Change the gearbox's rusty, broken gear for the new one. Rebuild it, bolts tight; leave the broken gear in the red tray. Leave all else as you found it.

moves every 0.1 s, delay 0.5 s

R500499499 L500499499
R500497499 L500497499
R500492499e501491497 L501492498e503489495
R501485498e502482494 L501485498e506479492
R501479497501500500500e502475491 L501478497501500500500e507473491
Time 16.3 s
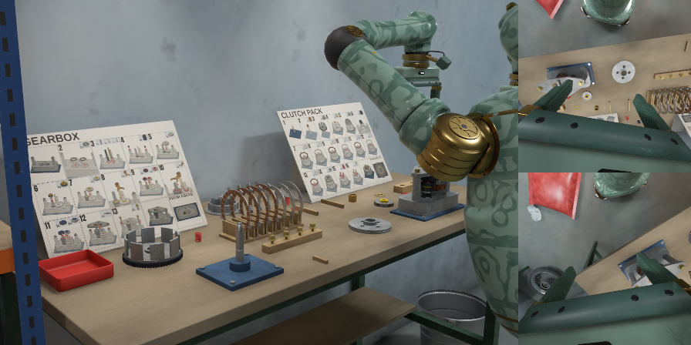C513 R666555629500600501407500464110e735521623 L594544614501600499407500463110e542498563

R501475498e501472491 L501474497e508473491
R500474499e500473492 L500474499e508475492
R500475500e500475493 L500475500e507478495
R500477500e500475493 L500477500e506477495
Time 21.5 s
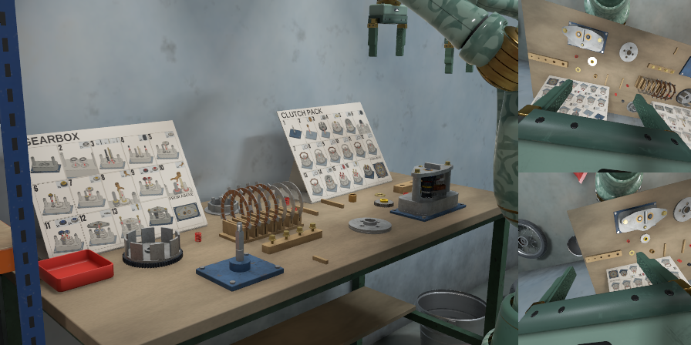C513 R643516686500600500427500432110e714476696 L581505646501600500427500431110e566458574

L486534468
L485537465
L485538465
L485538465
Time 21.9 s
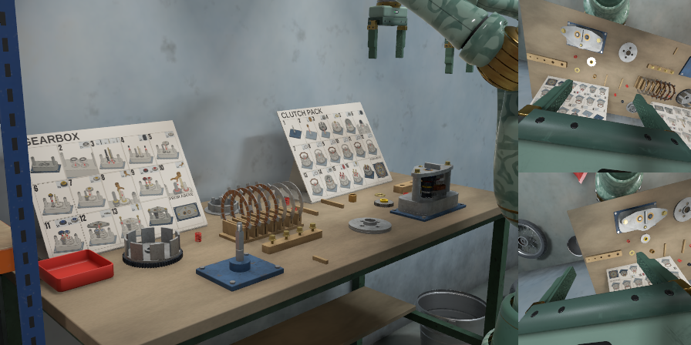C513 R643516686500600500427500432110e714476696 L580510641501600500427500431110e563459571

L485538465
L486538465
L486538465
L485537465500500501500
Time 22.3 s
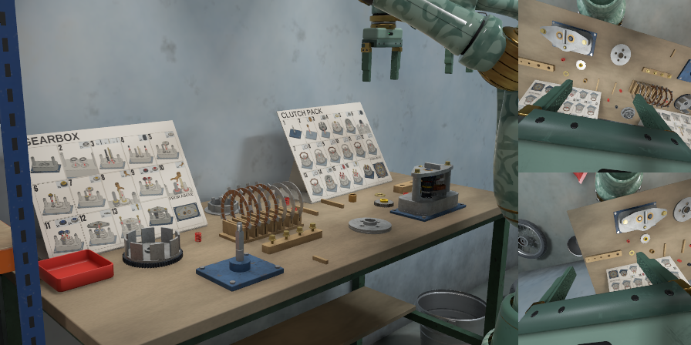C513 R643516686500600500427500432110e714476696 L574524628501600500427501431110e552467558

L485537465
L486537466
L487535468
L489527474
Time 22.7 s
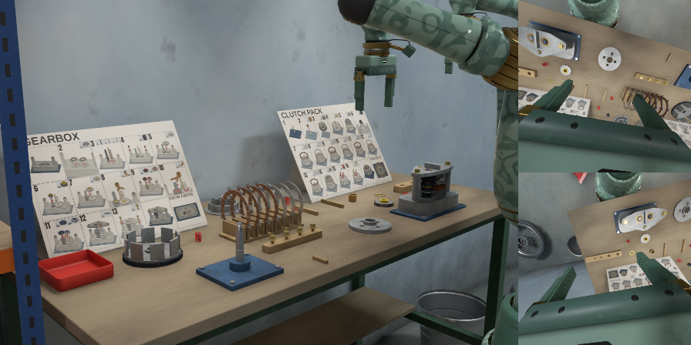C513 R643516686500600500427500432110e714476696 L568541613501600500427501432110e546478544

L492519482
L497509491
hold
L500499500
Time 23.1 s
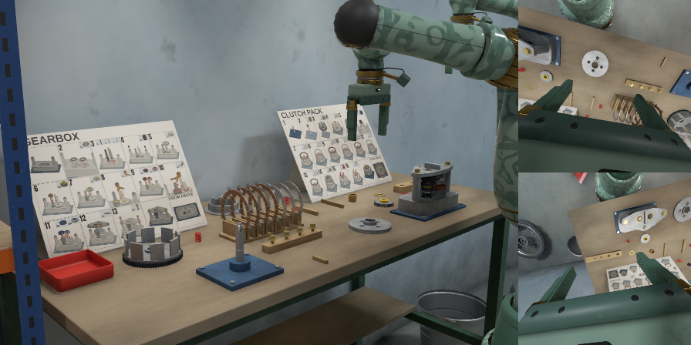C513 R643516686500600500427500432110e714476696 L561558597500600501427501432110e543489529

hold
hold
R500500499
R499502497498501501500
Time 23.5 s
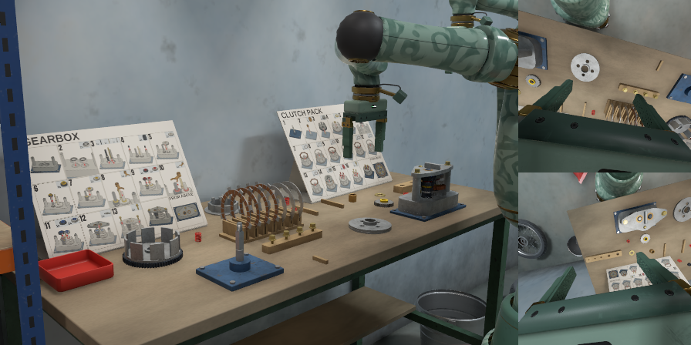C513 R643516686500600500427500432110e714476696 L560562594500600500427500432110e544493524

R497503494496502501500
R495505490495503501500e498502501
R493507486493504502500e500502501
R492508483490505503500e499503501
R491509479488507503500e498506502
R488509475486509503500e498508503
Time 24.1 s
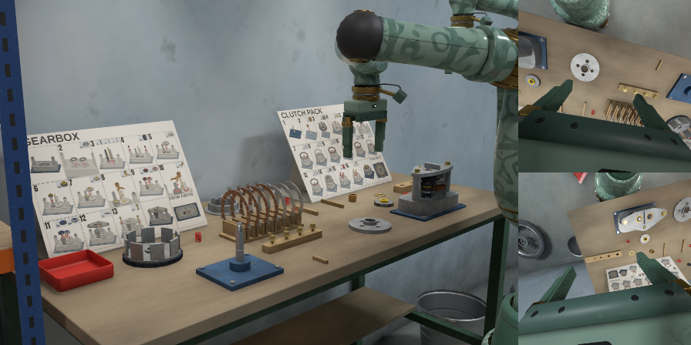C513 R643517685499600499426498433110e713477696 L560562594500600500427500432110e544493524

R486508471483511503500e497509503
R485506468480513502500e497509503
R484504464477515501500e497510503
R482500462474518500500e496511503
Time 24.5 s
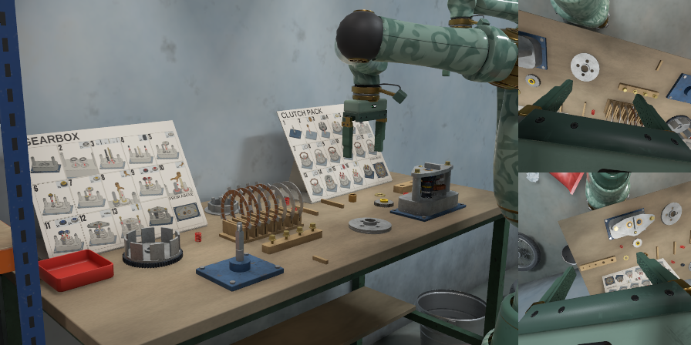C513 R640520679496599487422489438110e713479697 L560562594500600500427500432110e544493524

R480497461471521498500e498515504
R478492461468524495500e499516504
R476487463465527492500e498516504
R473482468462529488500e498515503 Le499499500
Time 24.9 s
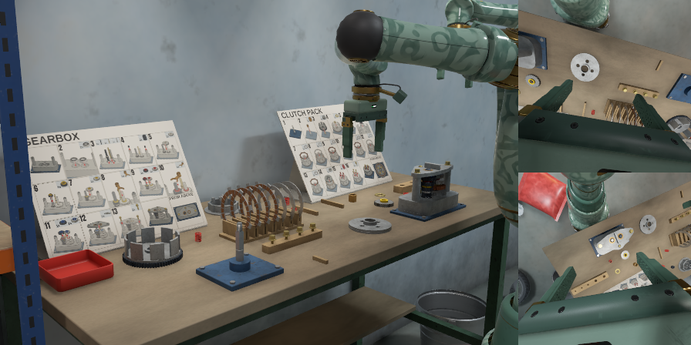C513 R634523666489592463413473458110e711482698 L560562594500600500427500432110e544493524

R470479475459531484500e498516503
R467479484456532480500e498519503
R464481494454533476500e500520503
R462484504452534472500e499519502
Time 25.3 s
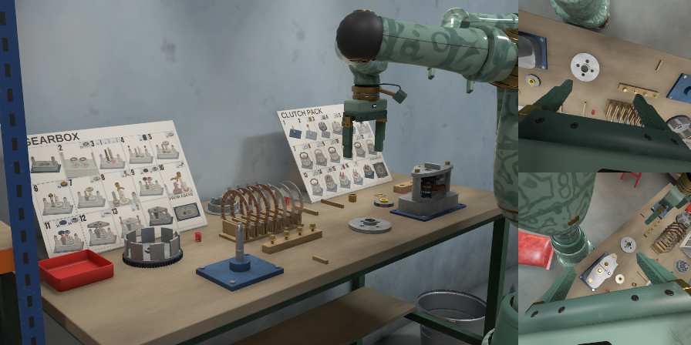C513 R625522650476571433405469501110e709488699 L560562594500600500427500432110e544493524

R461491514449534468500e500520502
R461499524447535465500
R463509531446535462500
R467519534446534462500
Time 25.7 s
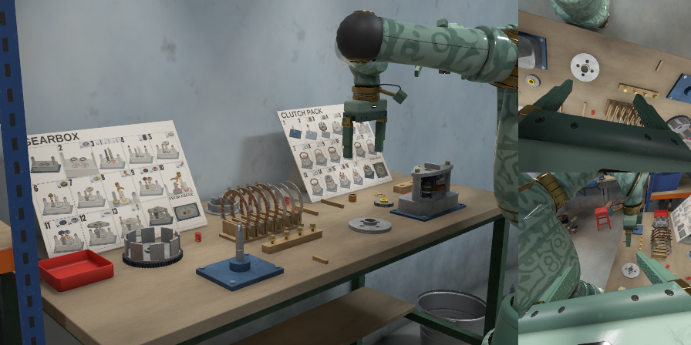C513 R611514641455534417415511551110e707494700 L559562594500600500427500432110e544493524

R474527535447533462500
R481532533449532463500
R489536529451531465500
R496538524454531467500e494511499
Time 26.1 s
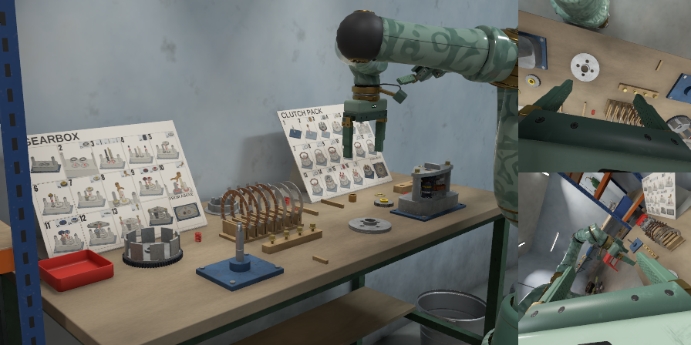C513 R593512649422506438476589539110e706501701 L559562594500600500427500432110e544493524

R504539519457532468500e493506499
R511540514460532469500
R517540509463531470500
R523539504467530471500
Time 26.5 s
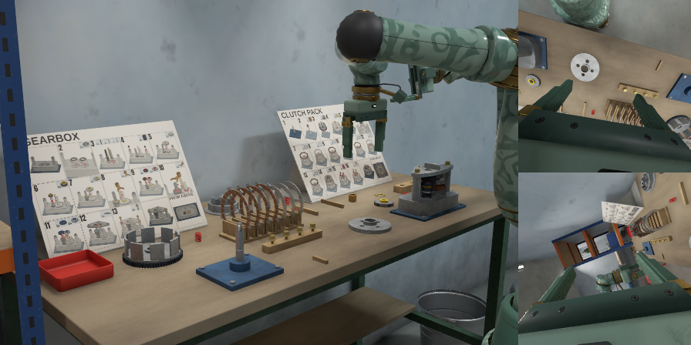C513 R584525663406520471530589464110e704506701 L560562594500600500427500432110e544493524

R528537499470530472500e493504499
R531533496474529473500e493506499
R534529493478528474500e493505499
R536525492482526474500e493503499
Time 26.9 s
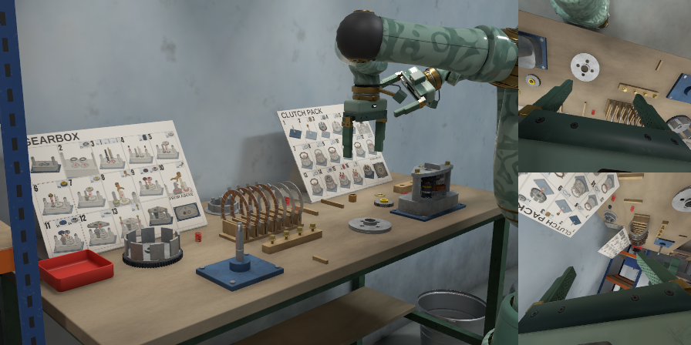C513 R586540669412547491531541414110e702508700 L560562594500600500427500432110e544493524

R536520491486524476500e493502499
R535515491489522478500e494502499
R534512492491519479500e494502499
R532508493493517481500e495502499
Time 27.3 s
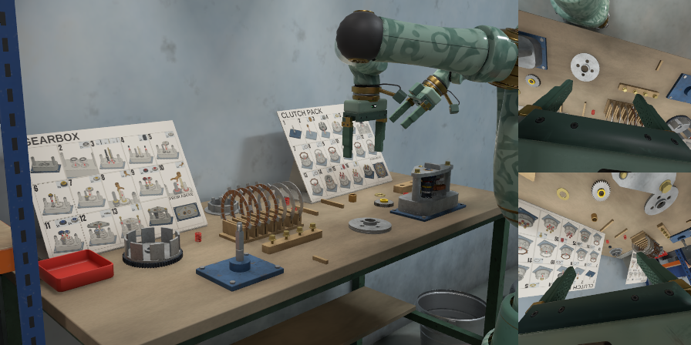C513 R598555669435576498496494400110e700510700 L560562594500600500427500432110e544493524

R529506493496515483500e495502499
R525503494498513485500e494502499
R522502496499511487500e495502499
R519501497499509489500e497500500
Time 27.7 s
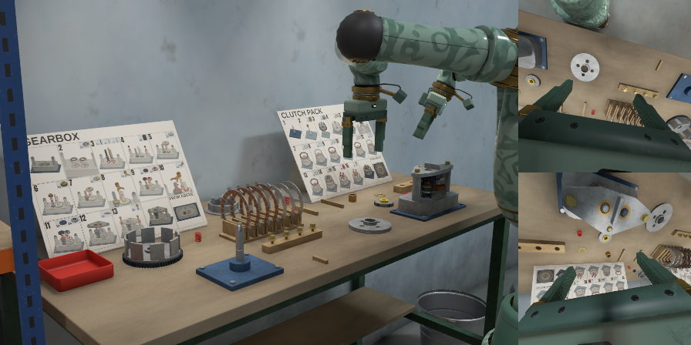C513 R613563666463593499458483411110e698512700 L560562594500600500427500432110e544493524

R516500497500507491500e497501500
R513499498500506493500e497501499
R509499498500504495500e498501499
R506499499500503496500e498500500
